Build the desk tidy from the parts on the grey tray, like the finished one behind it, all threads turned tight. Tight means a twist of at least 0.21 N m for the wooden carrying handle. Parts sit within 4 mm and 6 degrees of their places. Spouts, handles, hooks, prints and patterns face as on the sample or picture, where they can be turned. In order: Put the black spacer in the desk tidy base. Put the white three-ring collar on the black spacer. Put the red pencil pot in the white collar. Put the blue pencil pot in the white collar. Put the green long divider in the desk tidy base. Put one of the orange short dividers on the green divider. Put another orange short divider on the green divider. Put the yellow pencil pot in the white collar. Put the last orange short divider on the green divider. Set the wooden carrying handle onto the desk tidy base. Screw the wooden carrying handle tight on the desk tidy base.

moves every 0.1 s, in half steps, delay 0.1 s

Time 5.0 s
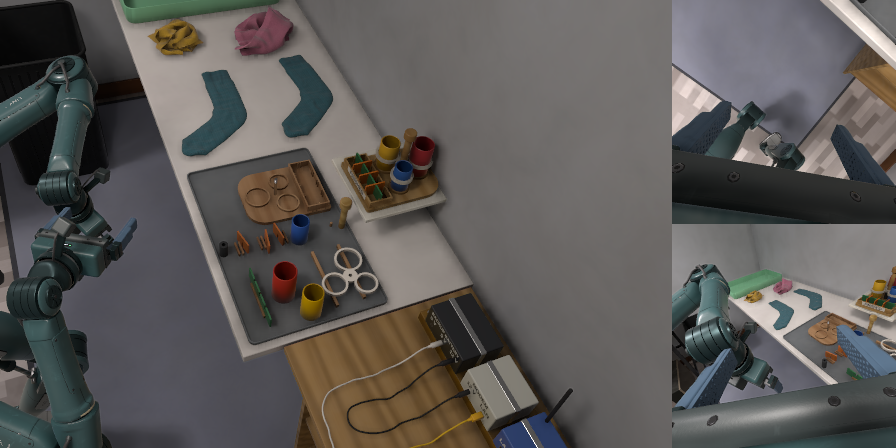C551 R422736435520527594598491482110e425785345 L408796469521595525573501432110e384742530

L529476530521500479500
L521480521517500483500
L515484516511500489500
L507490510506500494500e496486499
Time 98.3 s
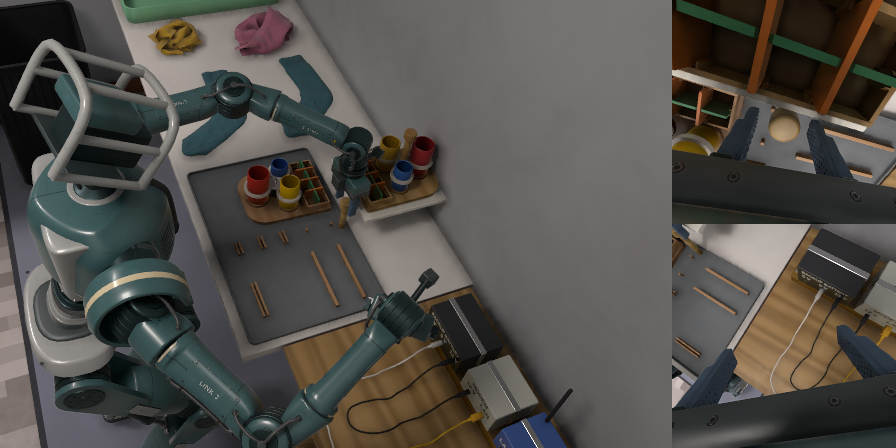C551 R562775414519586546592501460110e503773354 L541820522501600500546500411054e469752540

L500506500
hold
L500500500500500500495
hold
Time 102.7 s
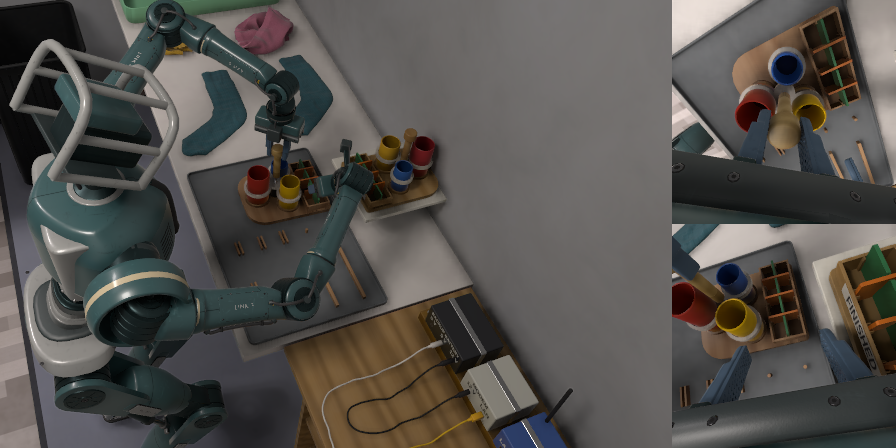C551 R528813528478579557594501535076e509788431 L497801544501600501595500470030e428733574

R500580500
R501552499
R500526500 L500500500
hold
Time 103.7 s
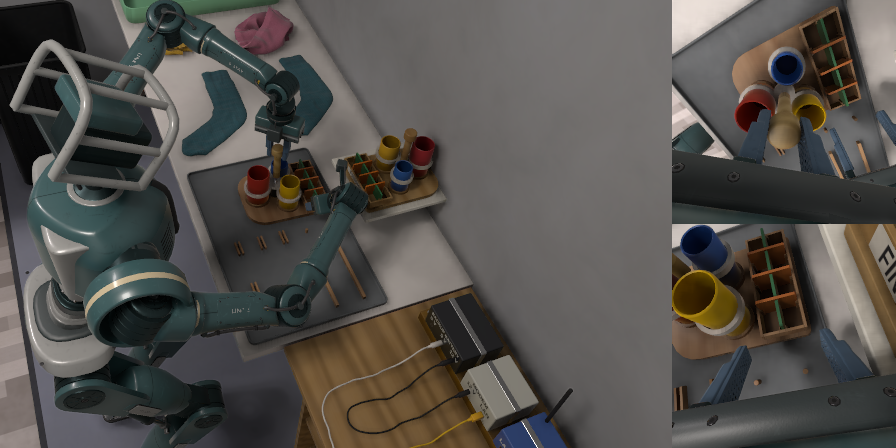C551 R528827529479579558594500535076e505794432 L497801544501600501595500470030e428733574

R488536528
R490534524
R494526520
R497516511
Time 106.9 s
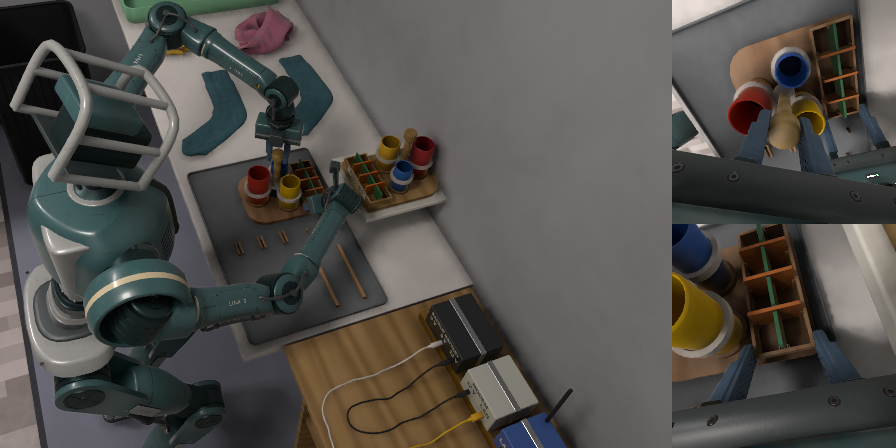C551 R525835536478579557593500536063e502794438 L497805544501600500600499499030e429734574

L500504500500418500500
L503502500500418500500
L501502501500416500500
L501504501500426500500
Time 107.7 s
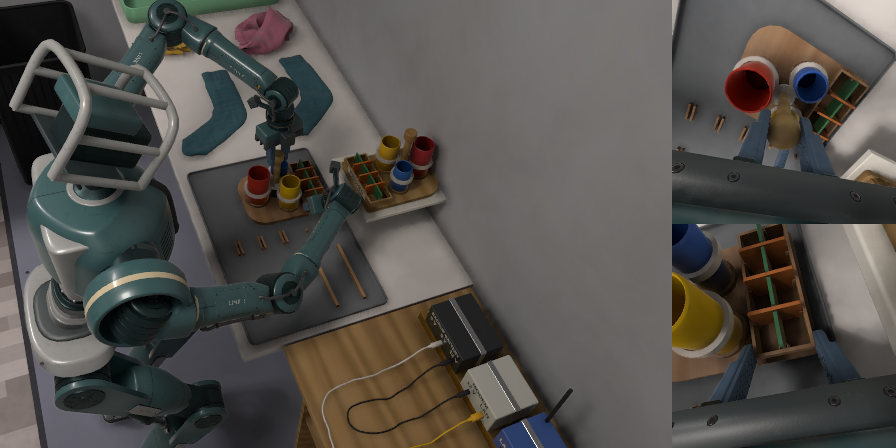C551 R525835536478579557593500536063e502794438 L497806544501600500590499544030e429732573

L501504501500620500500
L500504500500620500500
L500504500500620500500e501512504
L500504500500620500500
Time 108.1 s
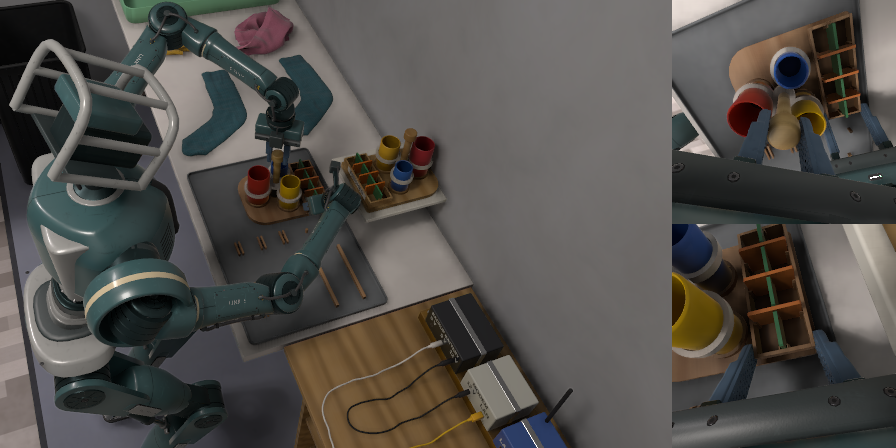C551 R525835536478579557593500536063e502794438 L497806544501600500593499463030e429735574

L500504500500620500500
L500504500500620500500
L500504500500620500500e500512503
L501504501500620500500
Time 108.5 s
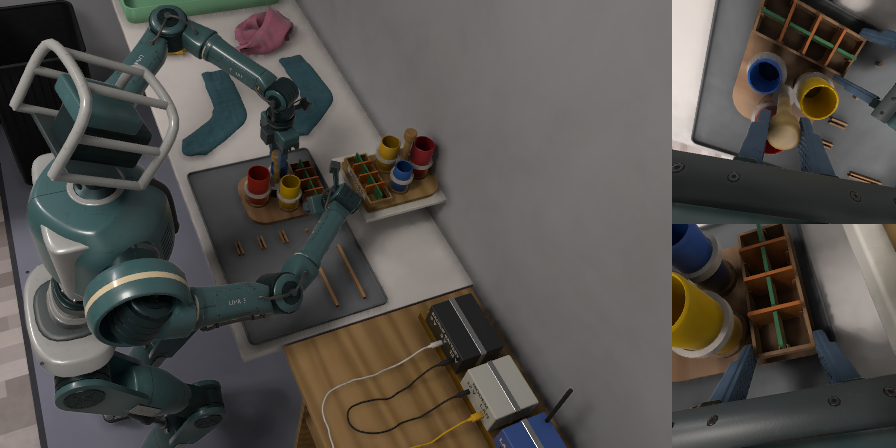C551 R525835536478579557593500536063e502794438 L497806544501600501535500406030e429738575

L501504501500618500500
L500504503500618500500e500508503
L500504503500620500500
L500504503500620500500
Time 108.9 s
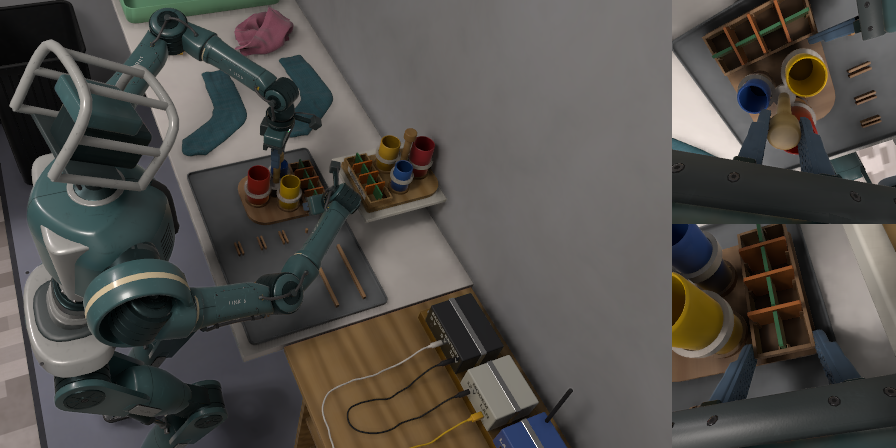C551 R525835536478579557593500536063e502794438 L497806544501600500464501407030e429739576

L500504503500620500500
L500504503500620500500
L500504503500620500500e503506500
L501504501501620501500
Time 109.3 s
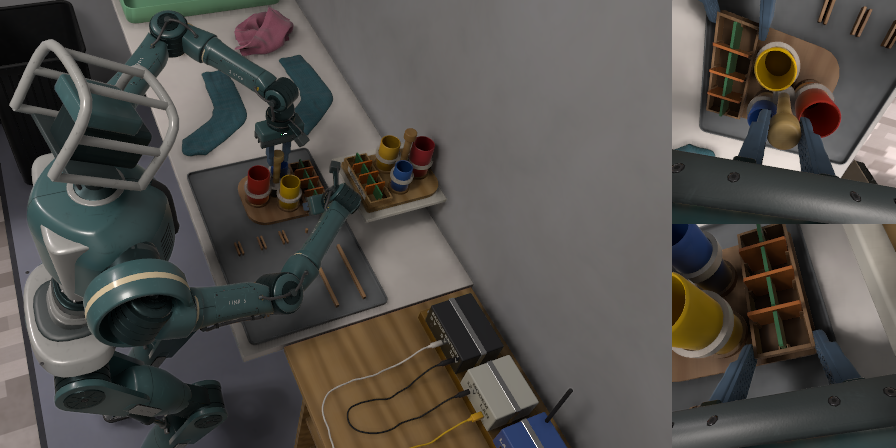C551 R525835536478579557593500536063e502794438 L497806544501600500406501465030e429742577

L501504501501620501500
L500504503500620500500
L501504501500620500500e501508501
L501504501500620500500
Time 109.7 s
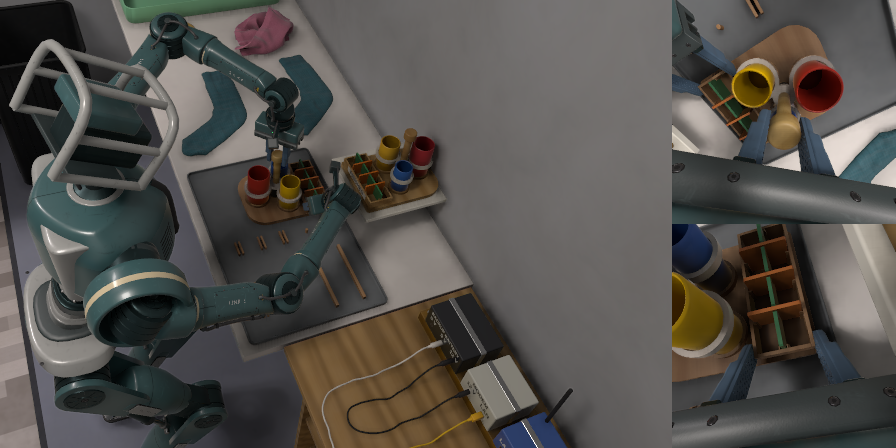C551 R525835536478579557593500536063e502794438 L497806544502600500417501555030e429744577

L501504501500620500500
L501504501501618501500
L501504501501620501500e504504499
L501504501500612500500
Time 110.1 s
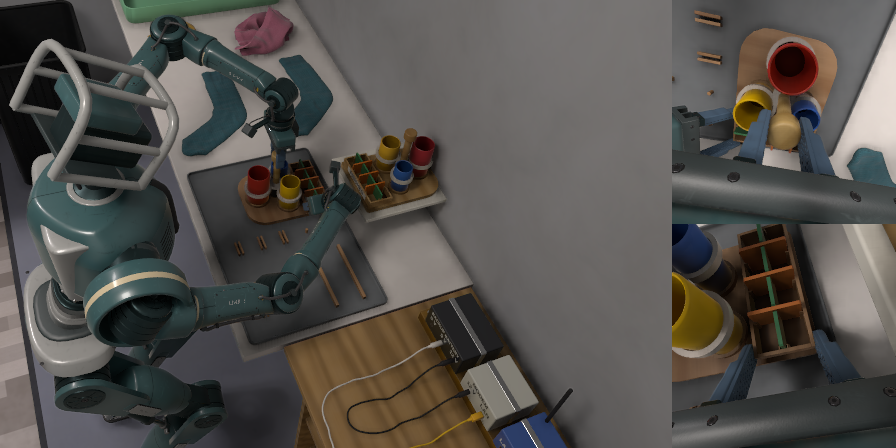C551 R525835536478579557593500536063e502794438 L497806544501600500485500599030e429745577

L501504501501574501500
hold
hold
L501504501500502500500
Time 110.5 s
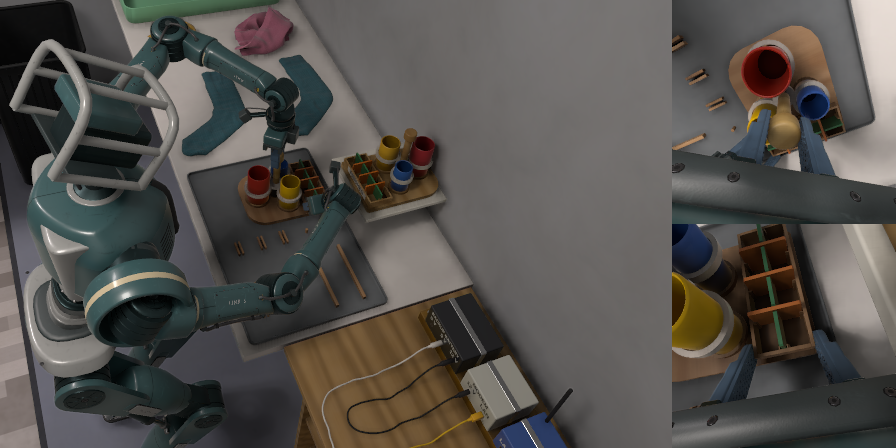C551 R525835536478579557593500536063e502794438 L497806544501600500527499596030e429746577

hold
hold
L501504501500502500512
hold
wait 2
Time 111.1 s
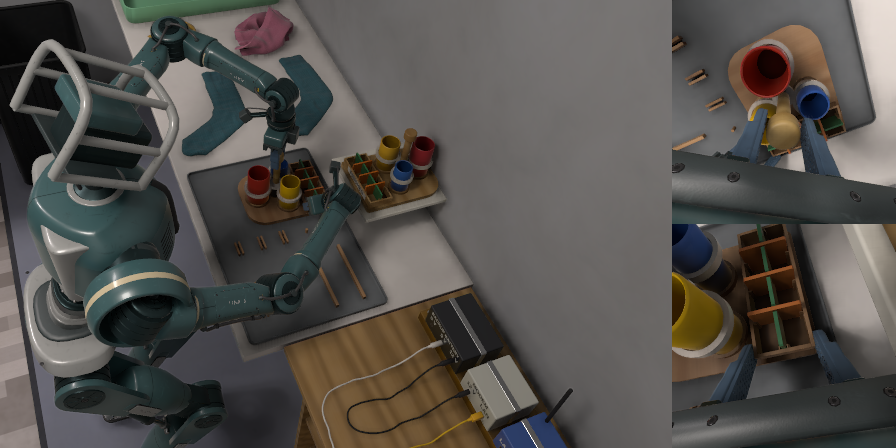C551 R525835535478579557593500536063e502794438 L497806544501600500527500596041e429746577

L500500500500494500500
L500500500500454500500
L500500500500410500500
L500500500500388500500e500486497
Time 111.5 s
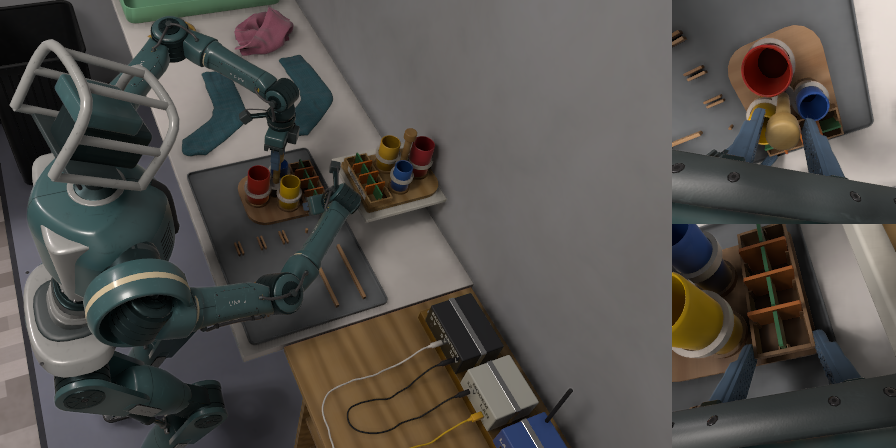C551 R525835535478579557593500536063e502794438 L497806544501600500515500599042e429746577

L500500500500384500500
L500500500501384499500
L500500500500384500500
L500500500500382500500
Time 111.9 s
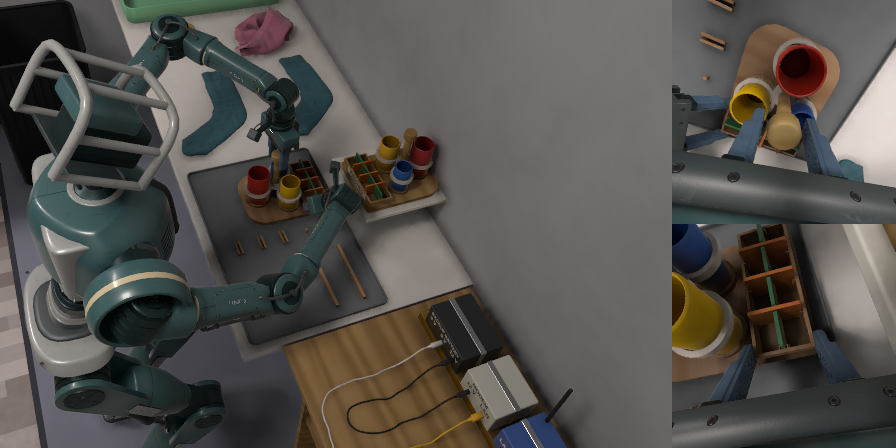C551 R525835535478579557593500536063e502794438 L497807544501600500439500579042e429744577

L500500500500382500500e500488497
L500500500500384500500
L500500500500384500500
L500500500500382500500
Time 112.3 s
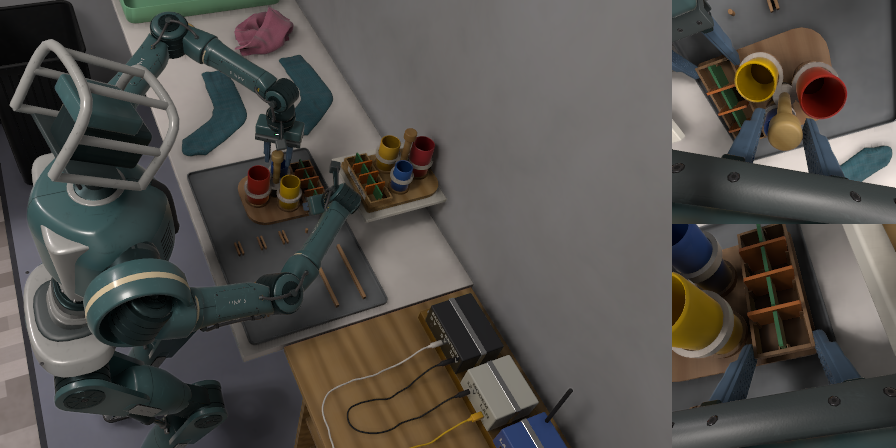C551 R525835535478579557593500536063e502794438 L497806544501600500400501507042e429742577

L500500500500382500500
L500500500500384500500e501486496
L500500500501384501500
L499500499501384501500
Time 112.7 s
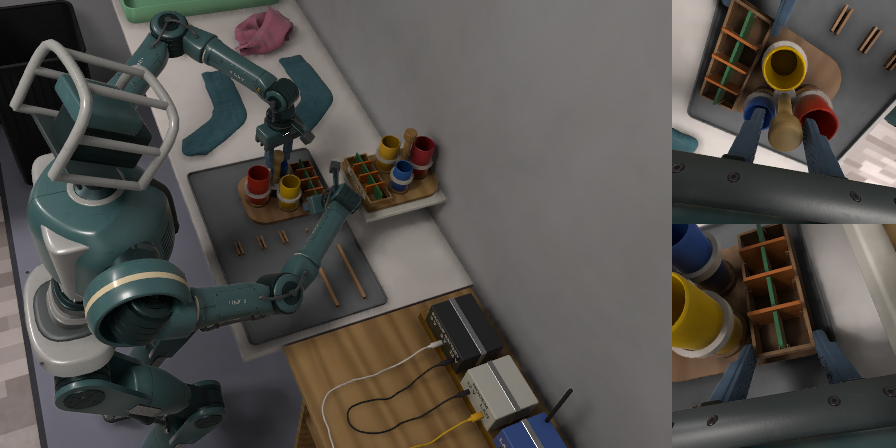C551 R525835535478579557593500536063e502794438 L497807544501600500435501424042e429740576

L500500500501382499500
L500500500501382499500
L500500500500384500500e499486496
L500500500500384500500
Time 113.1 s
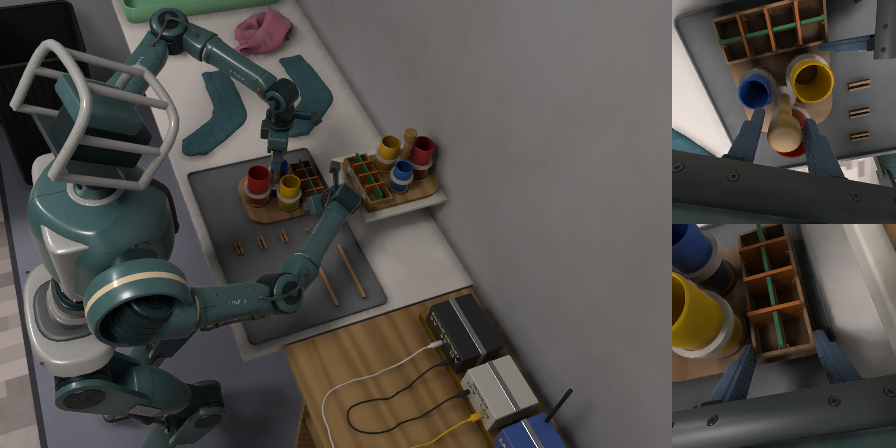C551 R525835535478579557593500536063e502794438 L497807544501600500514500401042e429738575

L500498500500382500500
L500500500500382500500
L500500500500384500500e503486494
L500500500500384500500
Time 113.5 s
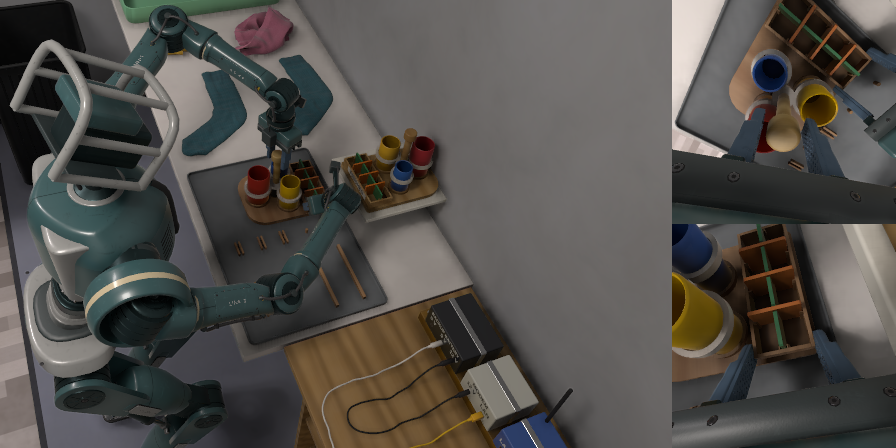C551 R525835535478579557593500536063e502794438 L497807544501600500583499444042e429736575

L500500500500384500500
L500500500501384501500
L500500500501382501500e503480492
L500500500500382500500
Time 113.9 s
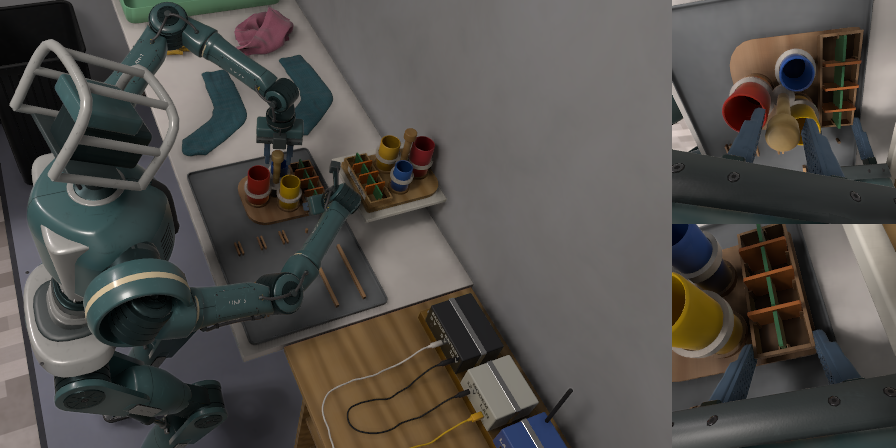C551 R525835535478579557593500536063e502794438 L497807544501600500599499513042e429734574

L500500500500390500500
L499500501500430500500
L500500500500472500500
hold
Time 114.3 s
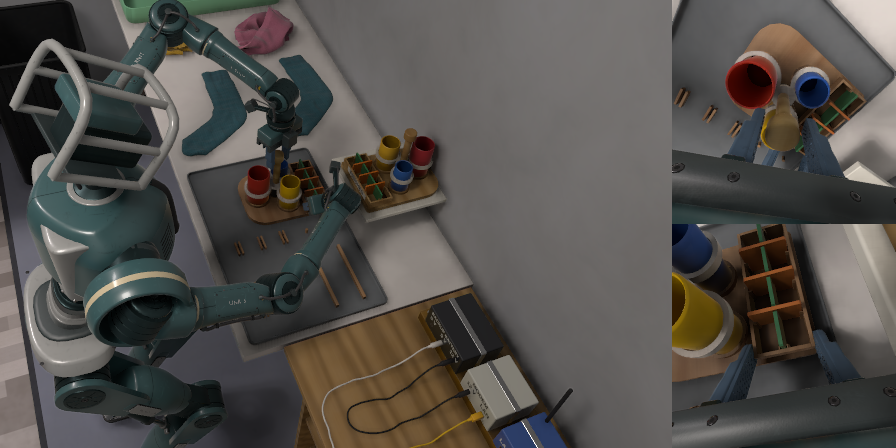C551 R525835535478579557593500536063e502794438 L497807544501600500566499575042e430731573

L500500500500500500496
hold
hold
L500500500500502500496
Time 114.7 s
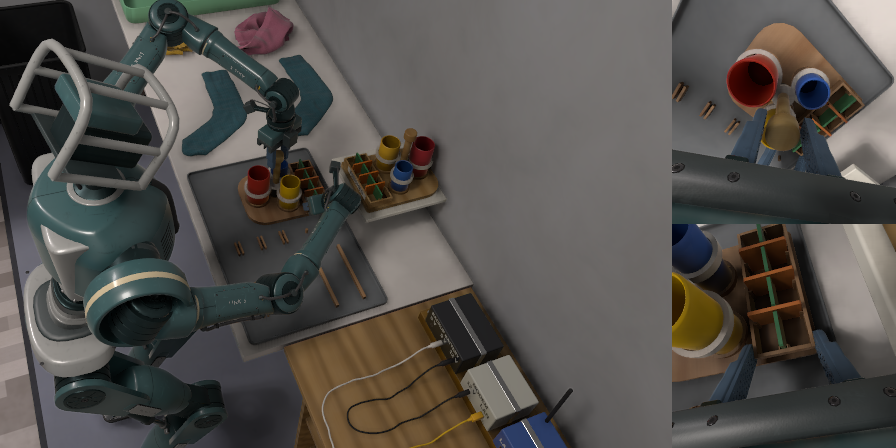C551 R525835535478579557593500536063e502794438 L497806544501600500564499577038e430731573

hold
L500500500500500500496
hold
L501500501500500500496
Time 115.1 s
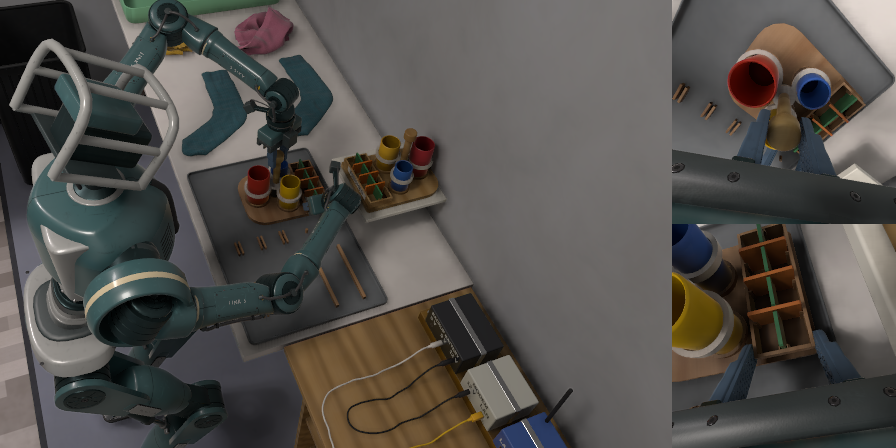C551 R525835535478579557593500536063e502794438 L497806544501600500564499576030e430731573

hold
L501500501500500500496
L501500501500508500500
L501500501500546500500
L501500501500588500500
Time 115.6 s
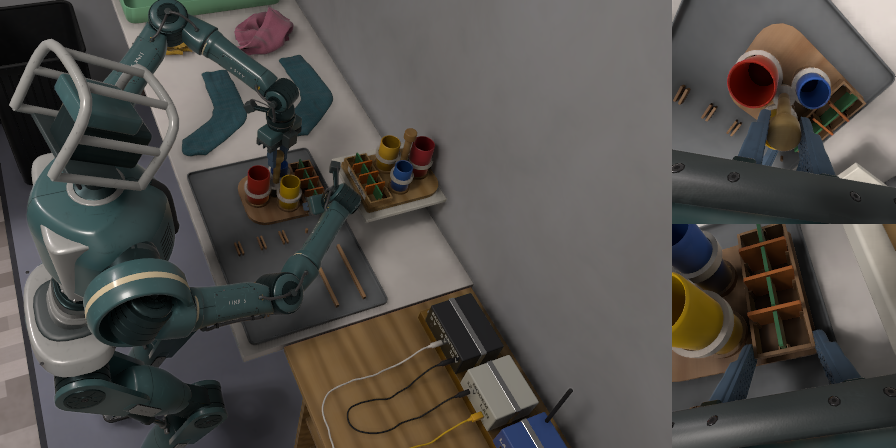C551 R525835535478579557593500536063e502794438 L497806544501600500574499568030e430732573

L501500501500612500500e499510504
L501500501500618500500
L501500501500618500500
L501500501500618500500
